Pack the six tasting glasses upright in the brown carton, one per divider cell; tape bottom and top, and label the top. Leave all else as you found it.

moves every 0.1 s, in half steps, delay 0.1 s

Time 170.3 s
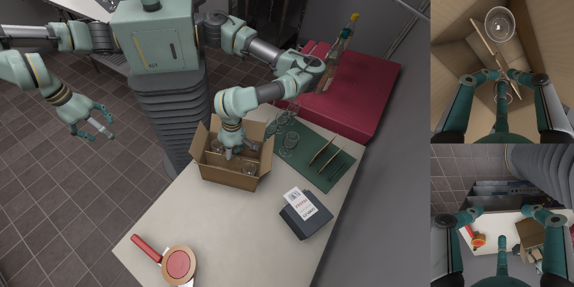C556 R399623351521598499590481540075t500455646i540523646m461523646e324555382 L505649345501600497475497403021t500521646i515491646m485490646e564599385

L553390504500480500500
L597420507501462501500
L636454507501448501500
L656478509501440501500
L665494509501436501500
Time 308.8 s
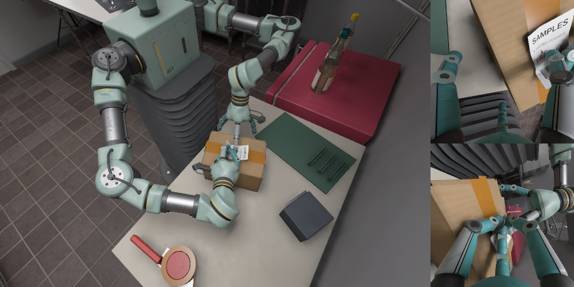C556 R501647344508530595577437514000t500493647i504506646m494504646e429616305 L511656366493596474490474404142t500586645i571459647m429459646e556596437

R503486506t500498499i503502500m498502500 Lt500487504
R502486507t500497498i503502499m498502499 L503516503t500487504
R499486507t500494499i506503500m495503500 L506516503t500486504
R493486507t500495499i506501501m495503500 L507516504
R485486508t500496499 L510516504t500486505
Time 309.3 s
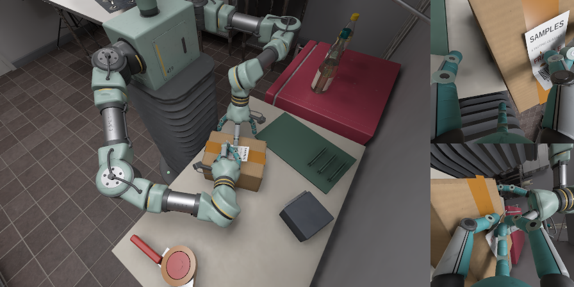C556 R501646345508530595577437514011t500484647i509508645m489506646e429616305 L511656366493596474489474404142t500584646i571459647m429459646e556596437

R476486508 L510518504
R469484510i502500500m497502500 L513516504
R465480512t500501499m498501500 Lt500486505
R464480513i501500500m499500500 L507516507
R465484512 L502518507t500484505
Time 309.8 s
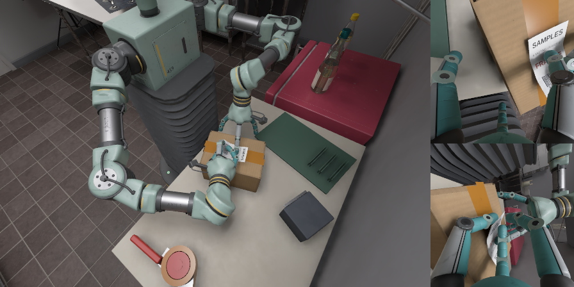C556 R497644346508530595576437514017t500483646i513508646m486508646e425615304 L512656365493596474489474404142t500584646i571459647m429459646e556596437

R469490510m501500500 L498516509
R479492508t500501501 L498516509
R489494506 Lt500483506
R496496504
hold
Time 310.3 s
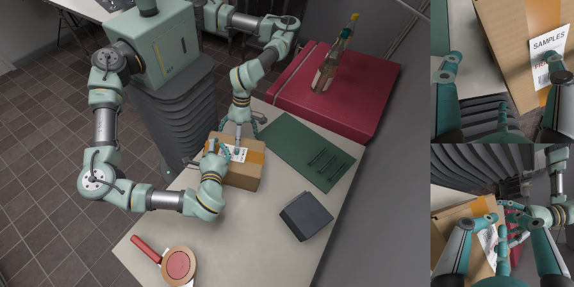C556 R492643348507530595577437514016t500484646i514508646m486508646e419615303 L512656365494597475490474404142t500584646i571459647m429459646e556596437

Lt500482505
hold
hold
Lt500482505
hold
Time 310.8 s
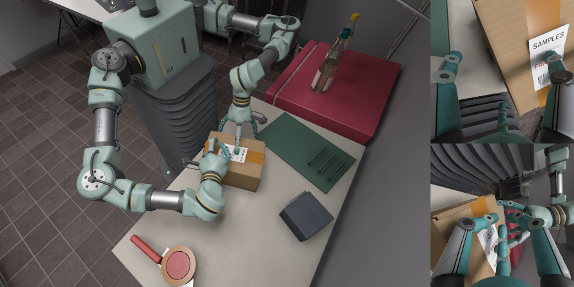C556 R492643348507530595576437514016t500484647i514508646m486508646e419615303 L512656365494597475490474404142t500583646i571459647m429459646e556596437

R501500501 Lt500482505
Lt500481505
hold
R500498503
Lt500481506
hold
R499496499t500495500i504502500m496502500 L499514510
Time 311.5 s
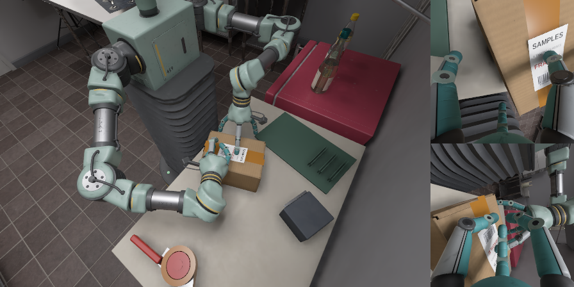C556 R492643348507530595576437514016t500484647i514508646m486508646e419615303 L512656365494596474490474404142t500583646i571459647m429459646e556596437

R489488476t500487500i511506500m489506500 L500494508514500499500t500480506
R478482450498500496500t500484500i514508500m485508500 L502474507514502499500
R465478428495500485500 L506460503511502499500t500481505
R459478423490498475500i507504500 L508458497
R458480427486498465500 L518468492t500495501
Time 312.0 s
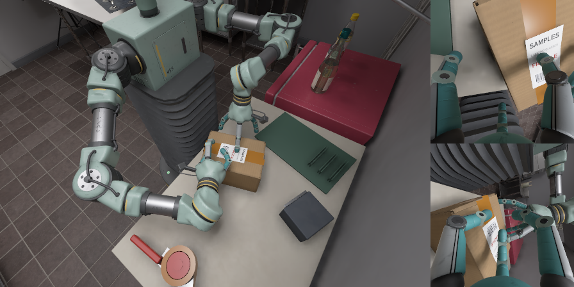C556 R489641340508530595575435514044t500469647i525515646m474515646e417612303 L512653365494597478489477403140t500570651i571459647m429459646e556593436

R461484433484498461500t500499500 L524482492t500511497
R463488437482498457500 L521504495t500516495
R464490438482498457500 L511522499t500515495
R466490439482498457500 L504534501
R466488439482500457500 L500536503
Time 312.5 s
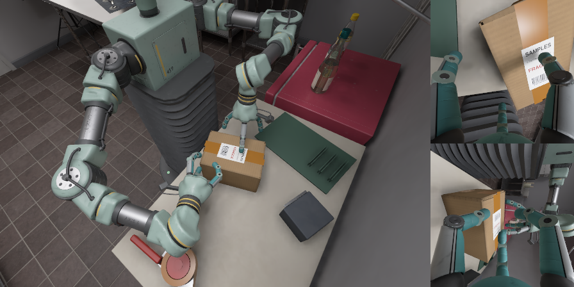C556 R481639325517537591554419523050t500467647i528517646m471517646e408608302 L516651363494598480489479403142t500578648i571459647m429459646e556591436

R465490441482500457500 L500532503
R465490441482498457500 L499526504
R465490441482498457500 L499522504
R467492441482498460500 L500514503t500498502
R477494457489500471500 L499494501
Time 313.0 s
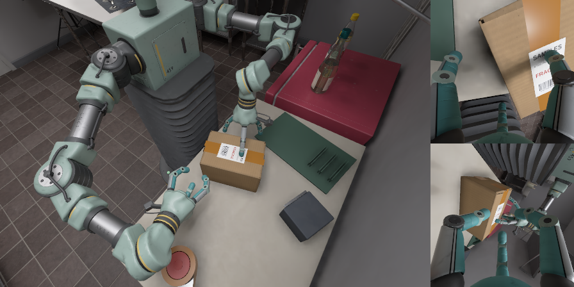C556 R474637312528542586527410535050t500467647i529517646m471517646e400605302 L516656363494597477489477403142t500585645i571459647m429459646e556595437

L496472502t500495503
L479460505t500495502
L458454513t500496502
L422466527t500499500
L400482536t500501499
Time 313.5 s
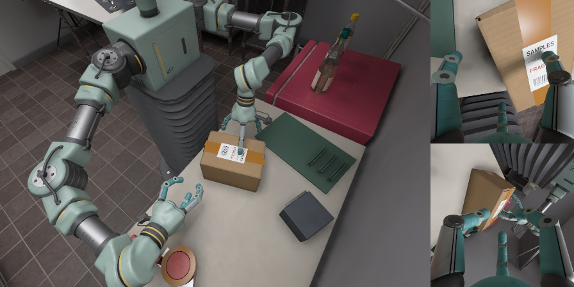C556 R472637306534542584516409539050t500467647i529517646m471517646e397605302 L514651363494598479489479403142t500581648i571459647m429459646e555591435

L417504530t500502499
L453522516
L483534506
L497538503
L502532504
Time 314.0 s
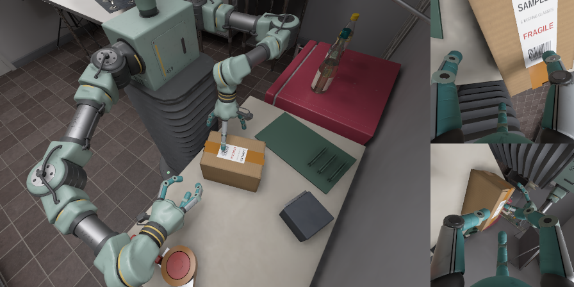C556 R471637306534542584516409539050t500467647i529517646m471517646e397605302 L500652368494598480489479403142t500582647i571459647m429459646e552592430

L499526504
L499520504
Lt500496501
hold
L500512500t500493503
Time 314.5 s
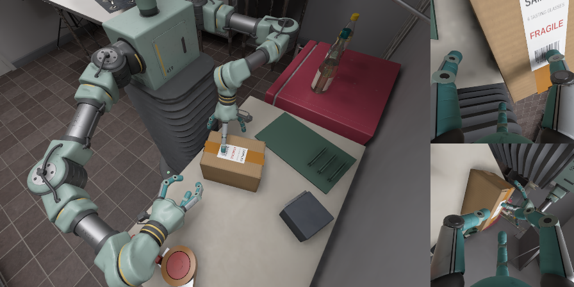C556 R471636307534542584516409539050t500467647i529517646m471517646e397605302 L500656368494597477489476403142t500586645i571459647m429459646e553595431

Lt500493503
Lt500492503
Lt500492503
Lt500491504
Rt500491500i508504500m493504500 L499498504
Rt500483500i515508500m485509500 L499472504t500491504
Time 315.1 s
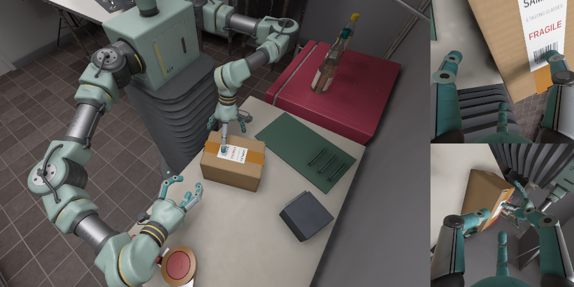C556 R472637306534542584516409539050t500467647i529517646m471517646e398605302 L500656368494597476489475404142t500585645i571459647m429459646e553596432

Rt500476500i521512500m479512500 L499448516t500491504
Rt500474500i524514500m476514500 L498426538t500492503
Rt500474500i524514500m476514500 L498416565t500501500
Rt500476500i523513500m478513500 L496420588t500505498
Rt500486500 L497426602t500506498
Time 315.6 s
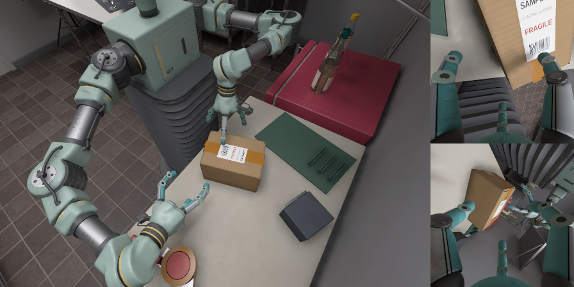C556 R472637306534542584516409539114t500434647i556532647m444532647e397605302 L500646372494598479489479403142t500576649i571459647m429459646e554588433

Rt500493500i507504499m493504499 L495430609t500504498
Rt500496499 L496442591
L497464557
Rt500499500
hold
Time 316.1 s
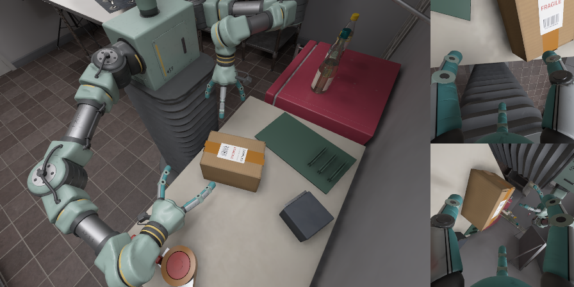C556 R472637306534542584516409539142t500418647i571541647m430541646e397605302 L500633391494598479489479403142t500582647i571459647m429459646e559579445

Rt500501500
hold
hold
hold
hold
R499496507
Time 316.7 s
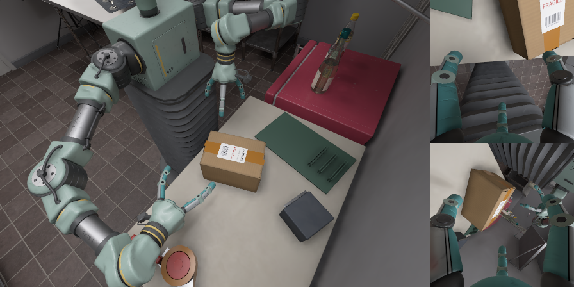C556 R472637306534542584516409539142t500418646i571541646m429541646e397605302 L499633392494598480489479403142t500582647i571459647m429459646e559579446

hold
hold
R499496504
hold
hold
hold
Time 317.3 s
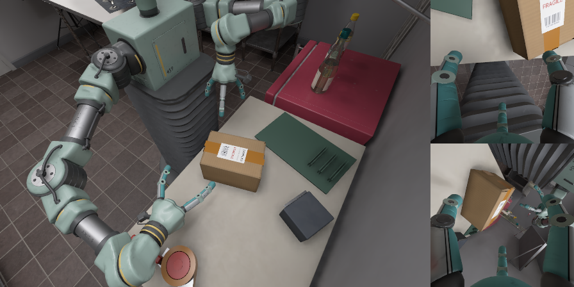C556 R471637307534542584516409539142t500418646i571541646m429541646e397605302 L499633392494598480489479403142t500582647i571459647m429459646e559579446

hold
hold
hold
hold
hold
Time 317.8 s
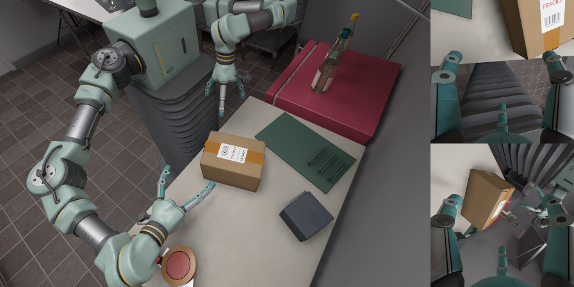C556 R471637307534542584516409539142t500418646i571541646m429541646e397605302 L499633392494598480489479403142t500582647i571459647m429459646e559579446

done
